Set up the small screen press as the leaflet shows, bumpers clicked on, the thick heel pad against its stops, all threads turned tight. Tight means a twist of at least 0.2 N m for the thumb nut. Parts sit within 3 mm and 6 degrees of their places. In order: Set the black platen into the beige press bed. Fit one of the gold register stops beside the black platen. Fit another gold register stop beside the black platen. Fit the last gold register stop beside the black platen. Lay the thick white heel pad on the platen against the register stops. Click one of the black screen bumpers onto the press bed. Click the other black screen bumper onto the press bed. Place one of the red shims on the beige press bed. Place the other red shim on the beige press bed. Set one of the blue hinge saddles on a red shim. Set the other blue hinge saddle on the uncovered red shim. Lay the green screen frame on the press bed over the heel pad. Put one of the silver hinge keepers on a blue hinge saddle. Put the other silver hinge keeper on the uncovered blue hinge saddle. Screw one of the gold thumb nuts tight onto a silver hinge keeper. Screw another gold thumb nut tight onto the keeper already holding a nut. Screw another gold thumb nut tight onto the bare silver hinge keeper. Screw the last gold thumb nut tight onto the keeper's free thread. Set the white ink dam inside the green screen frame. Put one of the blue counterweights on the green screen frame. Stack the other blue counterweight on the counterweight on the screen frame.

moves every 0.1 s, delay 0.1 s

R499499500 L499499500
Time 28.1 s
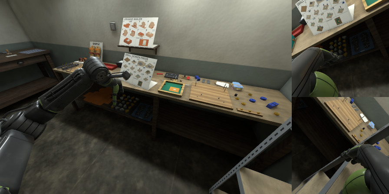C536 R634575277501600501511499599096t515488623i521606624m504606625r487607622l472604602e618536179 L464582364500600501490501400096t515512623i521394624m504394625r487393622l472396602e404568302 E506536

E491499
E468498
E436496
E402493
E375491
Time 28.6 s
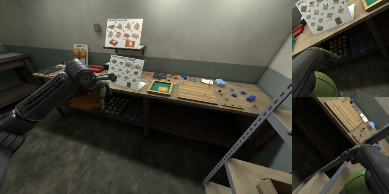C536 R624576297500600501495499600096t515488623i521606624m504606625r487607622l472604602e624536198 L442582356500600500506500400096t515512623i521394624m504394625r487393622l472396602e393568286 E497535

E360490
E357490
E369491
E394493
E430495
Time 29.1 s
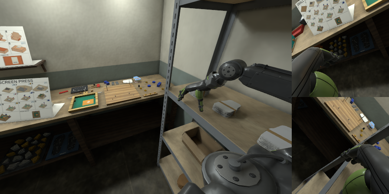C533 R548577359500600501431499572096t515488623i521606624m504606625r487607622l472604602e612537284 L372583285500600500570500428096t515512623i521394624m504394625r487393622l472396602e381570200 E456532

hold
hold
hold
hold
hold
hold
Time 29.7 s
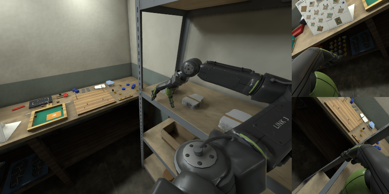C532 R523577365500600501419499558096t515488623i521606624m504606625r487607622l472604602e600537303 L363583261500600500582500442096t515512623i521394624m504394625r487393622l472396602e387570178 E446531

hold
R500496499 L500497499
R500489499e500491500 L500490499e500491500
R500480498e500482500 L500481499e500482500
R500475499e500476500 L500475499e500476500
R500476499e500477500 L500477498e500477499
R500481499e500478500 L500481498e500480499
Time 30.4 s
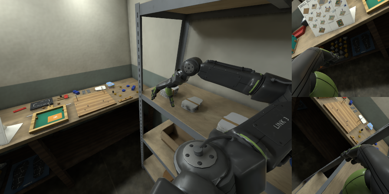C532 R523576365500600501419499558096t515488623i521606624m504606625r487607622l472604602e600537303 L363583261499600500582501442096t515512623i521394624m504394625r487393622l472396602e387570178 E446531

R500489498e500486499 L500489499e501489499
Le500496500
hold
R500498499
hold
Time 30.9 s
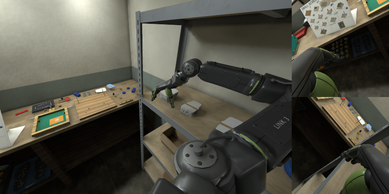C532 R523578365500600501419499558096t515488623i521606624m504606625r487607622l472604602e600537303 L363584261500600500582500442096t515512623i521394624m504394625r487393622l472396602e388570178 E446531

hold
B501503500
B504512500
B508524500
B511536500
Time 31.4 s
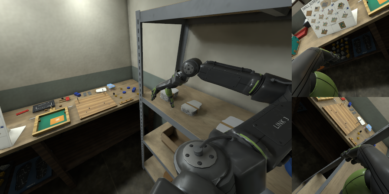C532 R523578365499600500419499558096t515488623i521606624m504606625r487607622l472604602e599537303 L363583260499600500582501442096t515512623i521394624m504394625r487393622l472396602e387570177 E446531

R494496495 B514545500
B517553500
B519558500
B520562500
B521562500
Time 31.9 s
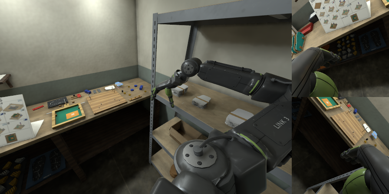C532 R523577365500600501419499558096t515488623i521606624m504606625r487607622l472604602e603537305 L363584260500600500582500442096t515512623i521394624m504394625r487393622l472396602e390570179 E446531

B520560501
B518555501
B516549500
B513540500
B509529500
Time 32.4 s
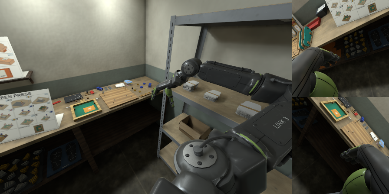C532 R523577366500600501419500558096t515488623i521606624m504606625r487607622l472604602e603537305 L363584261500600500582500442096t515512623i521394624m504394625r487393622l472396602e391570180 E446531

B506518500
hold
L503498502 B504500500
B508498500
B515498501
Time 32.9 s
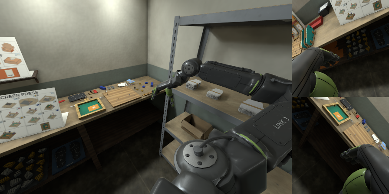C532 R523577366500600501419499558096t515488623i521606624m504606625r487607622l472604602e600537303 L363583261499600500582501442096t515512623i521394624m504394625r487393622l472396602e387570178 E446531

B521497501
B527496501
B532496501
B537495502
B541494502
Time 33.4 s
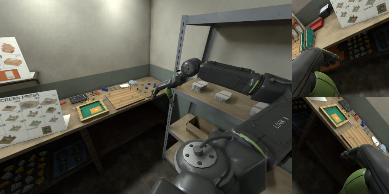C532 R523577365500600501419499558096t515488623i521606624m504606625r487607622l472604602e601537302 L363583261499600500582501442096t515512623i521394624m504394625r487393622l472396602e389570177 E446531

B546493502
B550492501
B554492502
B556492502
B559491502
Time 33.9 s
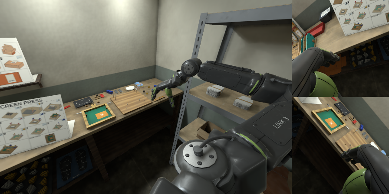C532 R523577365500600501419499558096t515488623i521606624m504606625r487607622l472604602e602537301 L363583261499600500582501442096t515512623i521394624m504394625r487393622l472396602e389570176 E446531

B562491502
B564491503
B565490503
R499499499 B565490502
B565490502
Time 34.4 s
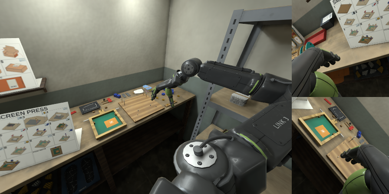C532 R523577365500600501419499558096t515488623i521606624m504606625r487607622l472604602e603537301 L363584261500600500582500442096t515512623i521394624m504394625r487393622l472396602e390570176 E446531

B565491503
B564491503
B562491502
B559491502
B557491502
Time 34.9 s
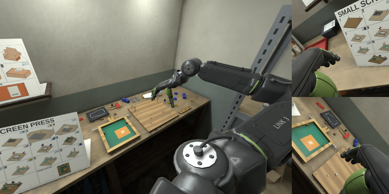C532 R523577365500600501419500558096t515488623i521606624m504606625r487607622l472604602e603537300 L363584260500600500582500442096t515512623i521394624m504394625r487393622l472396602e390570175 E446531

B554492502
B551492502
B547493502
B542494502
B537495501
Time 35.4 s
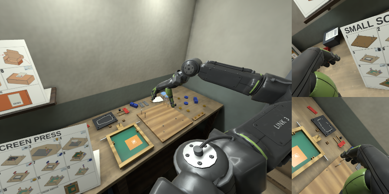C532 R523577365500600501419500558096t515488623i521606624m504606625r487607622l472604602e602537301 L363584260500600500582500442096t515512623i521394624m504394625r487393622l472396602e390570176 E446531

B532495501
B527496501
B521497501
B516498501
B510498500
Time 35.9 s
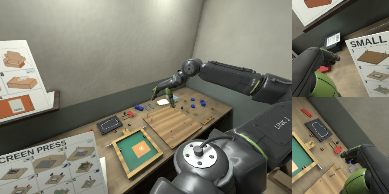C532 R524577365500600501419500558096t515488623i521606624m504606625r487607622l472604602e601537301 L363584260500600500582500442096t515512623i521394624m504394625r487393622l472396602e389570177 E446531

hold
hold
hold
hold
hold
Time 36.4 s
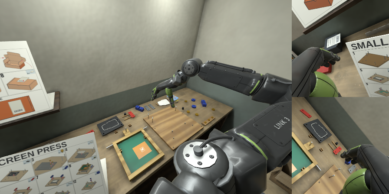C532 R523577365500600501419499558096t515488623i521606624m504606625r487607622l472604602e600537303 L363583260499600500582501442096t515512623i521394624m504394625r487393622l472396602e387570178 E446531

hold
hold
hold
hold
hold
L500500498
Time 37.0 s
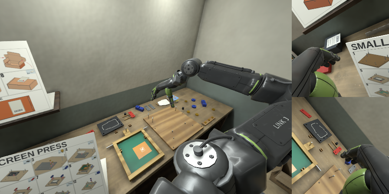C532 R523577365500600501419499558096t515488623i521606624m504606625r487607622l472604602e600537303 L363583261500600500582500442096t515512623i521394624m504394625r487393622l472396602e388570178 E446531

L501502498500501499500
L503504497501502498500e502509498
L505507495502503497500e503514496
L507510494502504496500e503514494
L507512492502505496500e504516492
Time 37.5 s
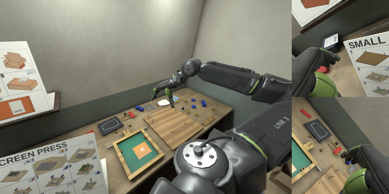C532 R523577365500600501419499558096t515488623i521606624m504606625r487607622l472604602e600537303 L364586260502600501580499440096t515512623i521394624m504394625r487393622l472396602e388573177 E446531

L508512490502506496500e506520491
L509514487503507495500e509524489
L510515485503507494500e511526487
L509516482504506495500e512525485
L509516479504506496500e515528482
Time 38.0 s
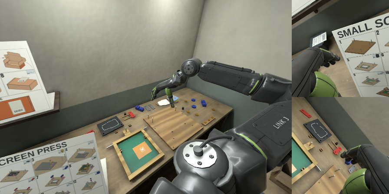C532 R523577365500600501419499558096t515488623i521606624m504606625r487607622l472604602e600537303 L369593255511599505572495431096t515512623i521394624m504394625r487393622l472396602e392584171 E446531

L509516476504506496500e517526481
L509516473504506497500e519524479
L508516471503506498500e521524476
L508515469503505499500e522521476
L508513467502504500500e524518474
